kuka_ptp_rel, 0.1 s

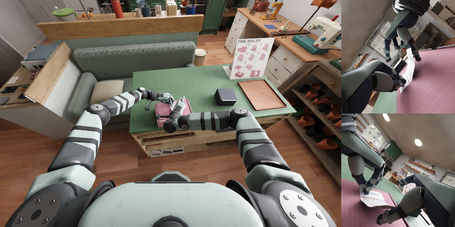R joints 71 17 74 101 8 106 -48, 549 -53 970, 62 -14 -77, 66 -43 61, 81, tips 14 -11 103, 20 88 105, 6 90 105, -9 34 55. L joints 76 18 67 48 -6 -52 -105, 584 -4 938, 2 -54 -84, -4 84 -54, 0, tips 9 -39 103, 18 -39 104, 3 -45 107, -11 -41 102. Torso joints 821. Base. Head 0 57. Camera 125 0 1540, 54 0 -84, 0 -100 0

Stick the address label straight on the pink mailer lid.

R: PTP_REL {A1 0.01, A2 0.03, A3 -0.01, A4 0.05, A5 0.00, A6 0.02, A7 0.02}
L: PTP_REL {A1 -0.40, A2 -0.29, A3 -0.28, A4 -0.39, A5 -0.68, A6 -2.54, A7 -0.54}
L: SET_thumb({thumb_x 0.0, thumb_y 1.6, thumb_z 0.3})
